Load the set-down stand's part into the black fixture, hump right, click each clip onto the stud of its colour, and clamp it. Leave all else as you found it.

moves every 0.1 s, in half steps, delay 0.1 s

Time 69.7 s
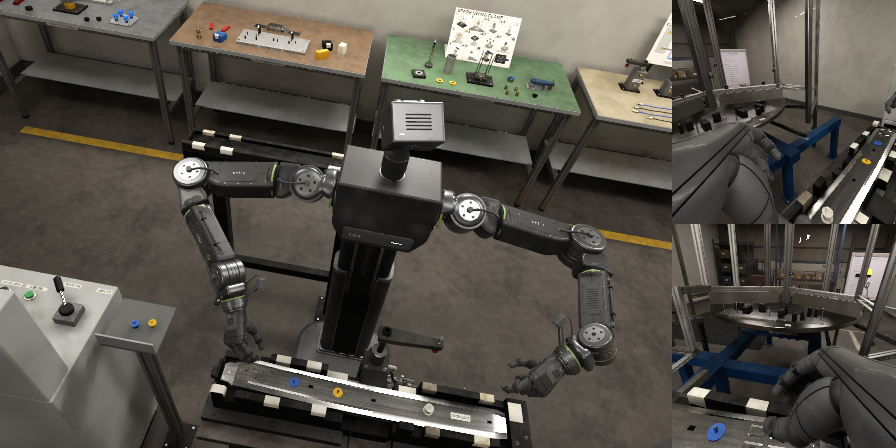C546 R472757389558576471466491407020t513523605i520555606m506556606r492534555l482532550e426707491 L621732369439576524554517583041t513497598i513424599m505463562r492467555l482467550e681707448

R342504562501548498500e515432589
R352510576502544501500e522448583
R358518591503542505500e526456586
R369528602507538511500e530470583
R375536609509538512500
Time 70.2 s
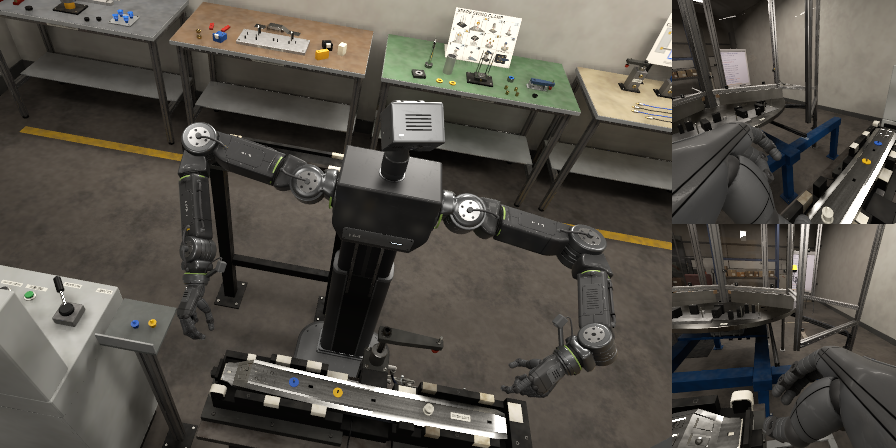C546 R440759405545577455437491422020t513523605i520555606m506556606r492534555l482532550e431695510 L621732368439576524554517583041t513497598i513424599m505463562r492467555l482467550e681707448

R379546606514536515500
R382558601519538516500
R387572591523536519500
R395586583528534522500
R408594569533530524500
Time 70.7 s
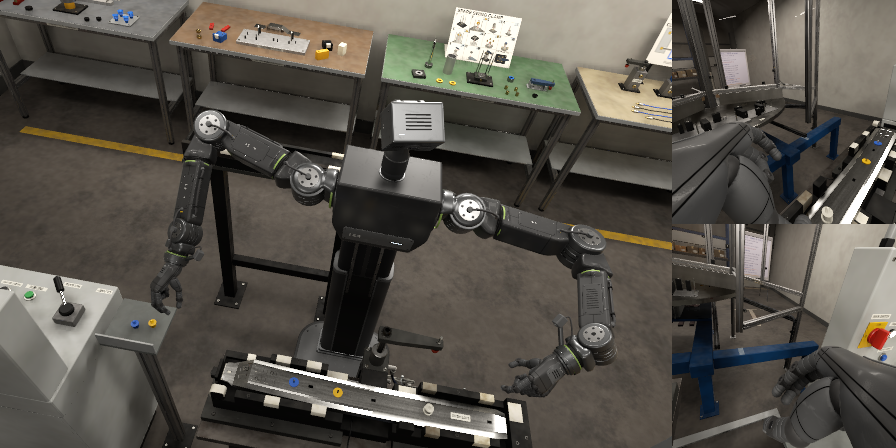C546 R414773426523587457420492441020t513523605i520555606m506556606r492534555l482532550e435697520 L621732369439576524554517583041t513497598i513424599m505463562r492467555l482467550e681708448

R422596559535528524500
R436590548533524523500m500499500
R448582538530520519500
R458572529527514516500
R467562523524512514500
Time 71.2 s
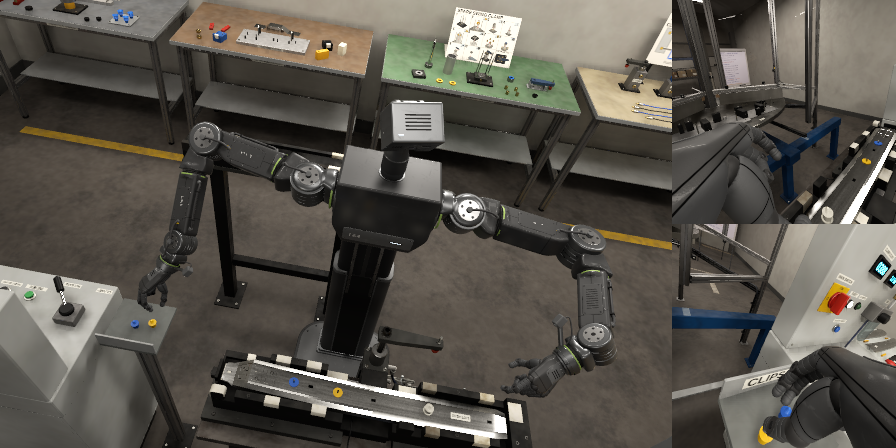C546 R399792436504597475412492453019t513523605i520555606m506555606r492534555l482532550e432703514 L621732368439576524554517583041t513497598i513424599m505463562r492467555l482467550e681707448

R477548516520508511500
R487532512515506509500
R493518506
hold
hold
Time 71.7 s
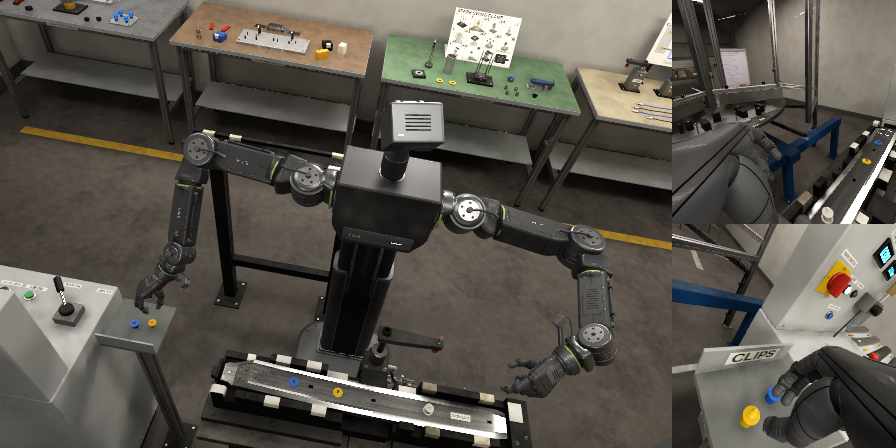C546 R396799439498599485411491456019t513523605i520555606m506555606r492534555l482532550e430705509 L621732368439576524554517583041t513497598i513424599m505463562r492467555l482467550e681707448

R501498502
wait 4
R503500503
hold
hold
hold
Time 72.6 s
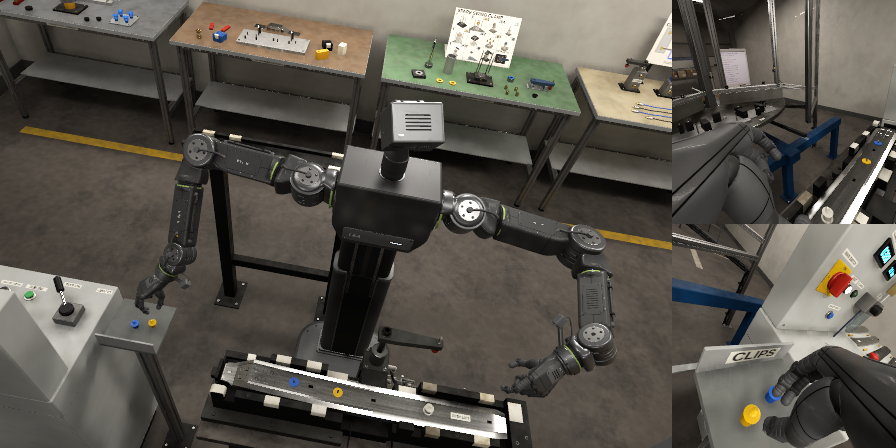C546 R396799439498599485411491456019t513523605i520555606m506555606r492534555l482532550e430705509 L621732369439576524554517583041t513497598i513424599m505463562r492467555l482467550e681707448

R499508496500502500500
R497520490
R494534485
R494544483502500499500
R493544489
R497538497
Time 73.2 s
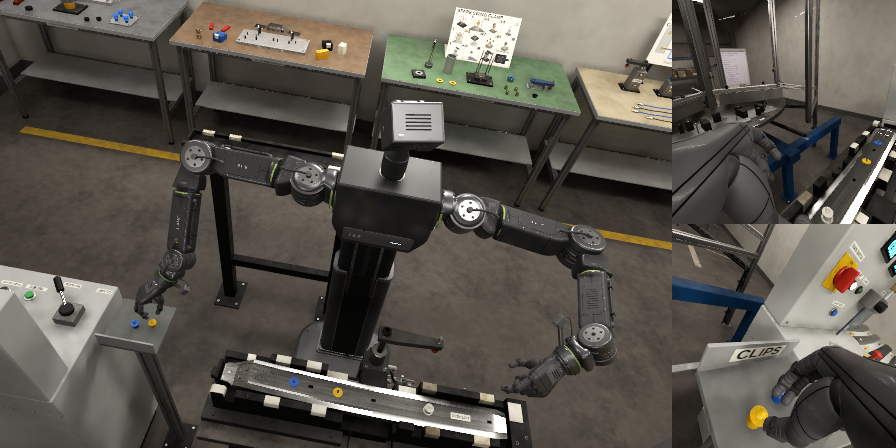C546 R395805436498599485410492457019t513523605i520555606m506555606r492534555l482532550e428708501 L621732368439576524554517583041t513497598i513424599m505463562r492467555l482467550e681707448

R500528500
R501520502
hold
R501504504
hold
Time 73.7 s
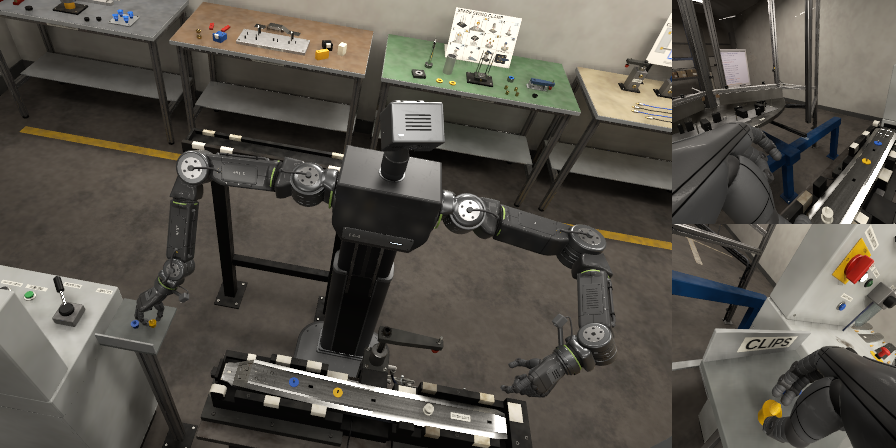C546 R395810436498599486410492456019t513523605i520555606m506555606r492534555l482532550e427710498 L621732369439576524554517583041t513497598i513424599m505463562r492467555l482467550e681707448

Rt500504500i500496500m500496500
Rt500506500i500494500m500494500
Rt500506500i500494500m500494500
Rt500506500i500493500m500494500
Rt500506500i500494500m500494500
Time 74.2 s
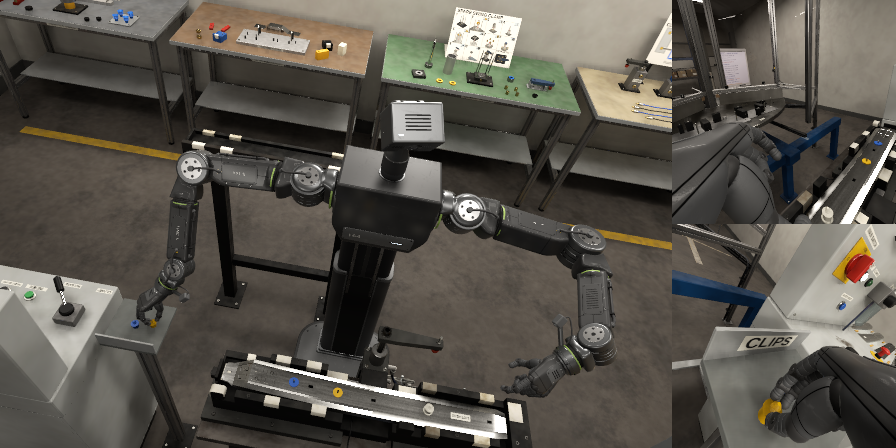C546 R395810436498599486410492457008t513529605i520549606m506549606r492534555l482532550e427710498 L621732369439576524554517583041t513497598i513424599m505463562r492467555l482467550e681707448

Ri500493499m499494499
Rt500505498i499497498m499498498
Rt501510496i499496498m499497498r500500498l500501498
Rm500499498l500500498
Ri499494498m500497499r500500497
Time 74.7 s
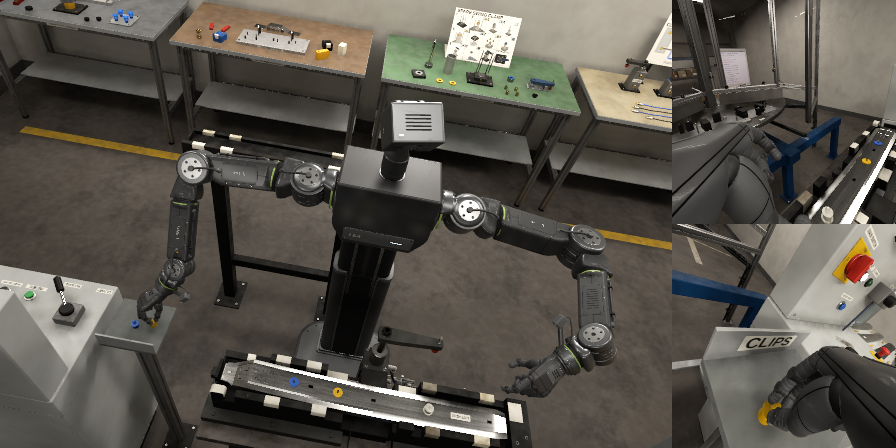C546 R395811436498599486410492457001t512532605i520546606m505545605r492534554l482533549e427710498 L621732368439576524554517583041t513497598i513424599m505463562r492467555l482467550e681707448

R501498502l501500498
R501492502
R501484502r500500498l501500498
R501466502
R501450502
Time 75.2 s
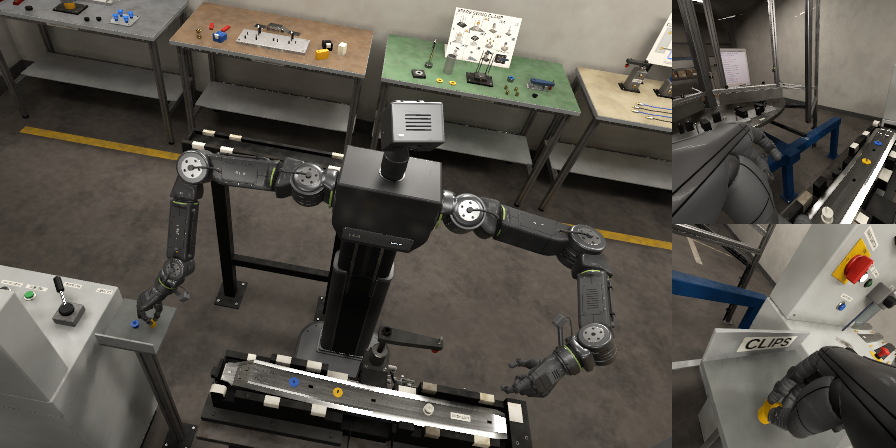C546 R395809436498599486410492457000t512533604i521546606m505545605r492534551l483533546e427709500 L621732368439576524554517583041t513497598i513424599m505463562r492467555l482467550e681707448

R502448499r499501498l500501499
R502454499
R500472500
hold
R501496502r500501499l500501499
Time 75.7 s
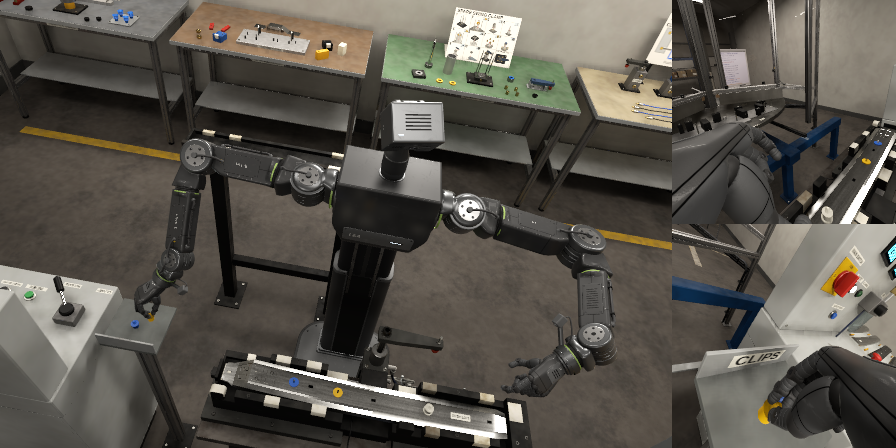C546 R395800436498599486410492457000t512533604i521546606m505545605r491535549l482534545e429706505 L621732369439576524554517583041t513497598i513424599m505463562r492467555l482467550e681707448

hold
hold
hold
R501488502
R502472501498500501500
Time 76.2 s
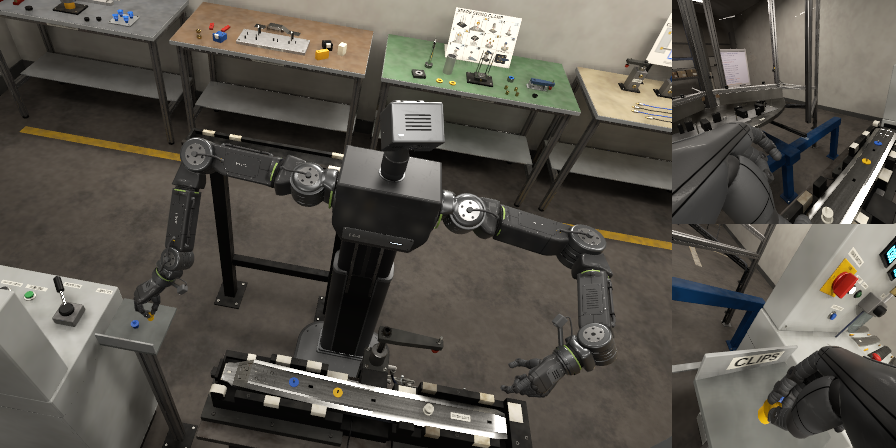C546 R395800436498599486410492456000t512533604i521546606m505545605r492536548l482535544e429706505 L621732369439576524554517583041t513497598i513424599m505463562r492467555l482467550e681707448

R510440497493498498500
R520414491488494495500
R542392479478486487500
R566384466468478481500
R587390453459470476500
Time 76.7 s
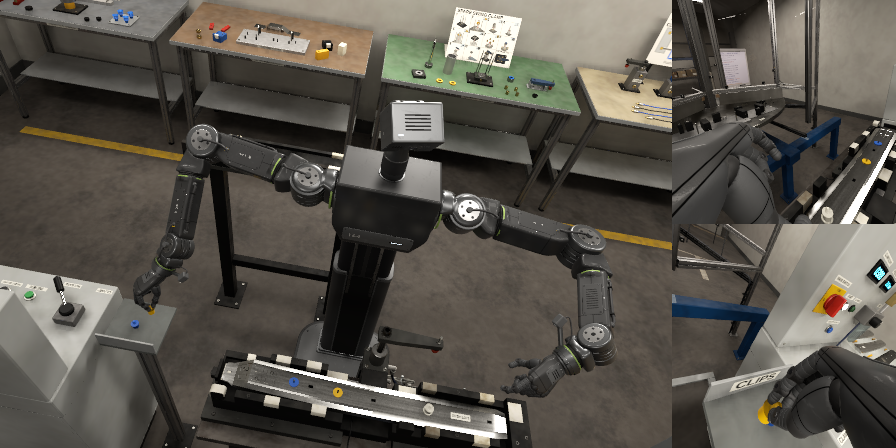C546 R401782432505597475413492452000t512533604i521546606m505545605r492536548l482535544e433700516 L621732369439576524554517583041t513497598i513424599m505463562r492467555l482467550e681707448

R602402440456466472500t502508498i498493498
R612418432458462472500t501508498i498495499m500496499
R619430424464462472500
R623442416471462475500
R625450408478462479500
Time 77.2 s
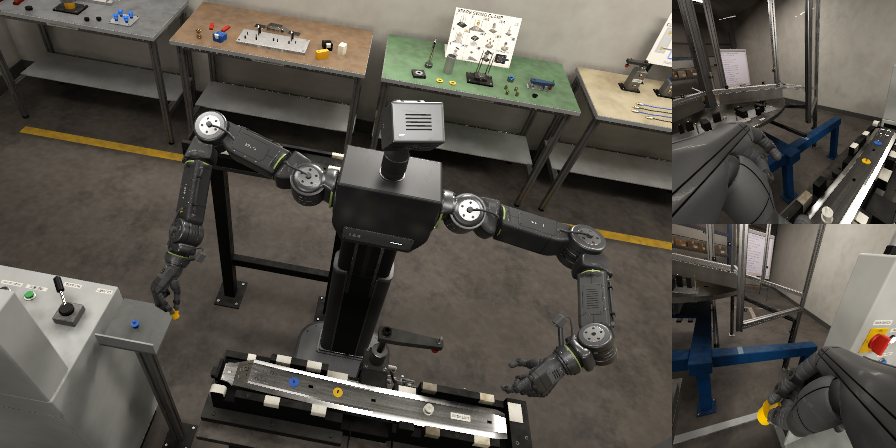C546 R425764416532584455426492433000t512532605i520546606m505544606r492536548l482535544e434696519 L621732369439576524554517583041t513497598i513424599m505463562r492467555l482467550e681708448

R623458402483464484500
R627466399488464487500
R630474404493462489500
R637480413494458493500
R645488429498454499500
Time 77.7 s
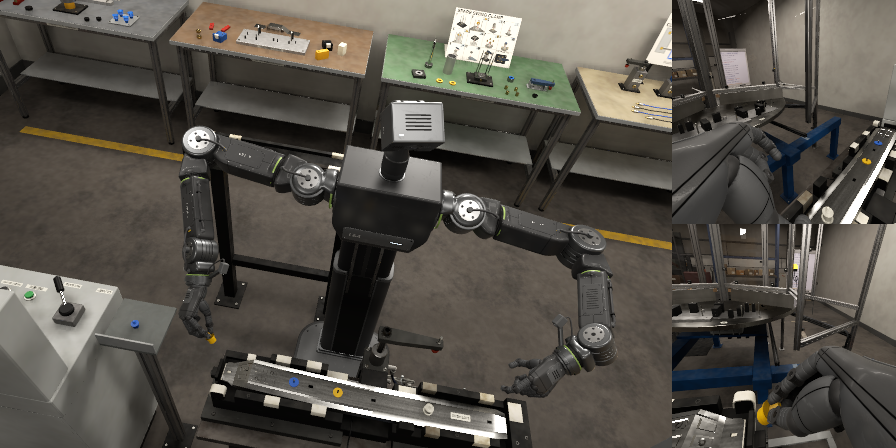C546 R453757396551577461447492416000t512532605i520546606m505544606r492536548l482535544e428702502 L621732368439576524554517583041t513497598i513424599m505463562r492467555l482467550e681707448

R652496442501450504500
R657502451503446512500
R658508457505444519500e498554381
R653514462505442526500e510550371
R647518468502442532500
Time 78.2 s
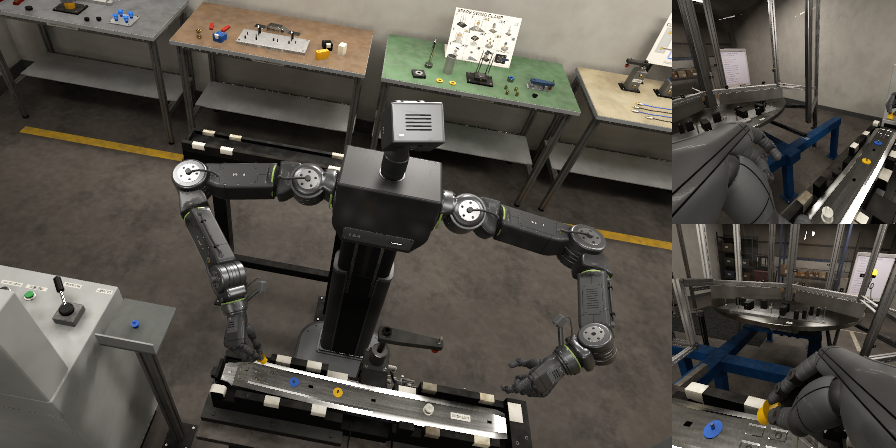C546 R486758385554582484484491402000t512532605i520546606m505544606r492536548l482535544e427713478 L621732369439576524554517583041t513497598i513424599m505463562r492467555l482467550e681707448

R636522473501446537500
R623524479497450538500
R607522483495456536500
R592524487492460533500
R578522490491466529500e544512416
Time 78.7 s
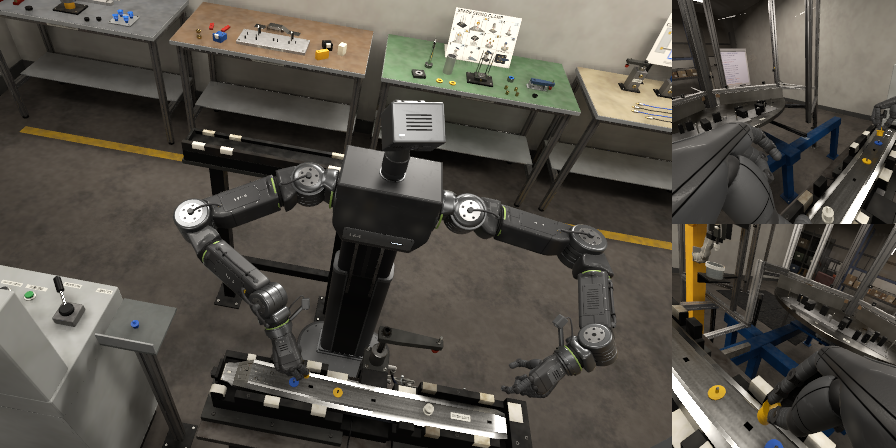C546 R511764380533594500523492403000t512532605i520546606m505544606r492536548l482535544e435721453 L622732368439576524554517583041t513497598i513424599m505463562r492467555l482467550e681707448

R566522493492470525500
R556520494491474523500
R547516496492478519500
R534512497493484514500
R521508501494490510500
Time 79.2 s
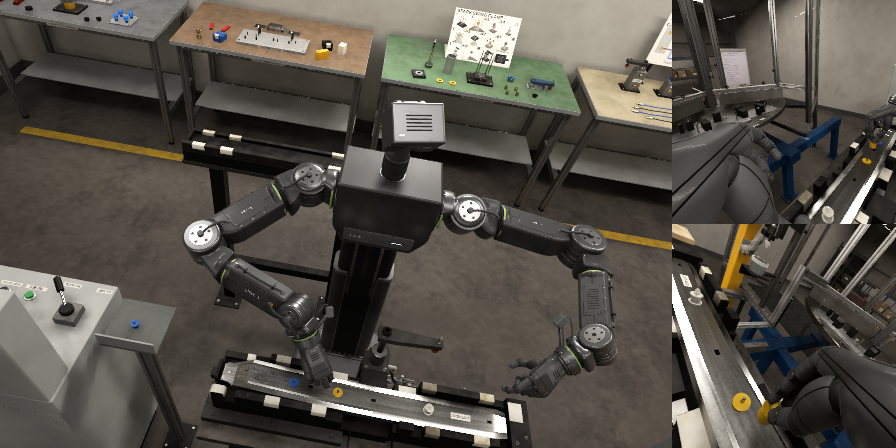C546 R523768378517599499542492410000t512532605i520546606m505544606r492536548l482535544e442723441 L622732368439576524554517583041t513497598i513424599m505463562r492467555l482467550e681707448

hold
R503500503
hold
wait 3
R497498503
hold
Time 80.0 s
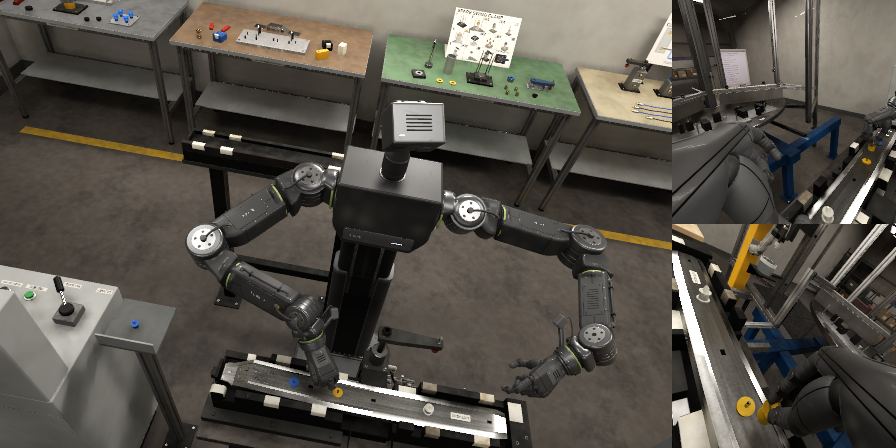C546 R525769378515599498544491411000t512532605i520546606m505544606r492536548l482535544e443723440 L622732368439576524554517583041t513497598i513424599m505463562r492467555l482467550e681707448

hold
R497500503
hold
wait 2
R506502500
R514506498
